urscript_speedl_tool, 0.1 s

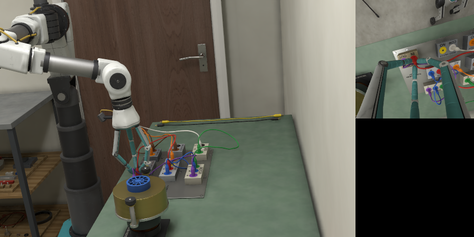R -192 593 1358, 6 100 5, 80 -7 60, 15, tips 0 -15 200, 12 7 200, -11 7 200. Base. Camera 664, -3 31 95, 99 11 0

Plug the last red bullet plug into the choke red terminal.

speedl(in_tool([0.003, 0.011, 0.004, 0.06, 0.05, 0.02]), a=5)
rq_move(232)
set_thumb([0.000, 0.000, 0.000])
set_index([0.000, 0.000, 0.000])
set_middle([0.000, -0.015, -0.007])
set_base([0.000, 0.000, 0.00])
